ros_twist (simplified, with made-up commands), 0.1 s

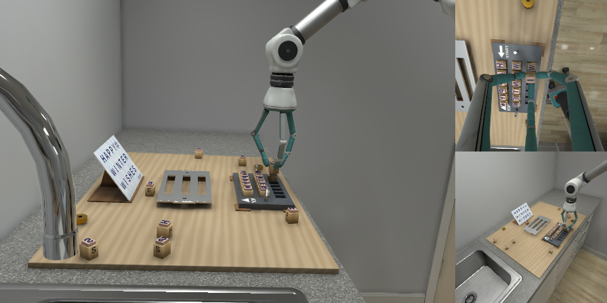R 187 -618 78, 0 0 -100, -64 77 0, 21, tips 0 -20 199, 15 9 199, -11 7 198. Base. Camera 771 201 360, -46 -85 -25, -89 46 5

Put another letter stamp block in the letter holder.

twist: {linear: {x: 0.003, y: 0.002, z: -0.006}, angular: {x: 0.00, y: 0.00, z: -0.02}}
gripper: {position: 0.006}
thumb: {thumb_x: 0.000, thumb_y: 0.000, thumb_z: 0.000}
index: {index_x: 0.010, index_y: 0.005, index_z: 0.000}
middle: {middle_x: -0.010, middle_y: 0.010, middle_z: 0.000}
cmd_vel: {linear: {x: 0.000, y: 0.000}, angular: {z: 0.00}}
